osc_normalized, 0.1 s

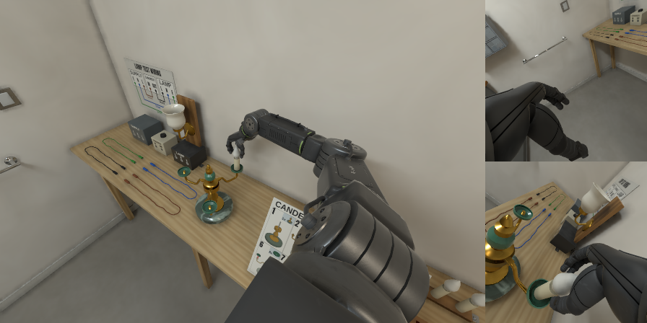R 518 -570 1065, -3 0 -100, 99 -11 -3, 40, tips 11 13 104, 20 65 105, 5 66 105, -8 33 52, -18 33 46. L 402 300 1098, 0 -27 -96, -100 -1 0, 65, tips 13 -1 104, 20 -78 106, 5 -78 105, -8 -34 55, -18 -33 50. Base. Head -53 41. Camera 103 -68 1594, 46 -60 -66, -79 -61 0

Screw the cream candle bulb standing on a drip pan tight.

[0.001, -0.001, 0.002, 0.004, -0.001, 0.229, 0.05, 0.000, 0.000, 0.000, 0.000, 0.000, 0.000, 0.000, 0.000, 0.000, 0.000, 0.000, 0.000, 0.000, 0.000, 0.000, 0.000, 0.000, 0.000, 0.000, 0.000, 0.000, -0.61, 0.000, 0.000, 0.000, 0.000, 0.000, 0.000, 0.000, 0.000, 0.000, 0.000, 0.000, 0.000, 0.000, 0.000, 0.000, 0.000, 0.000, 0.000, 0.000, 0.000]
